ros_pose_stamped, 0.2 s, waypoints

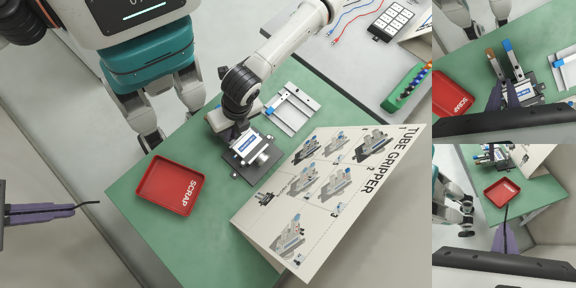R 404 -364 141, 16 55 -82, 96 -28 0, 4. L 411 80 64, 0 0 -100, 4 100 0, 13. Base. Camera 605 -102 703, -28 20 -94, 51 86 3
right_pose: {position: {x: 0.4040, y: -0.3644, z: 0.1413}, orientation: {x: -0.763, y: -0.573, z: -0.239, w: 0.181}}
right_gripper: {position: 0.0038}
left_pose: {position: {x: 0.4108, y: 0.0797, z: 0.0640}, orientation: {x: -0.019, y: -1.000, z: 0.000, w: 0.001}}
left_gripper: {position: 0.0133}
base: {forward: 0.0000, left: 0.0000, turn_left: 0.000}

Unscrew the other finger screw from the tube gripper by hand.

right_pose: {position: {x: 0.4037, y: -0.3646, z: 0.1408}, orientation: {x: -0.763, y: -0.573, z: -0.239, w: 0.181}}
right_gripper: {position: 0.0000}
left_pose: {position: {x: 0.4109, y: 0.0794, z: 0.0634}, orientation: {x: -0.298, y: -0.955, z: 0.000, w: 0.001}}
base: {forward: -0.0006, left: 0.0000, turn_left: 0.000}
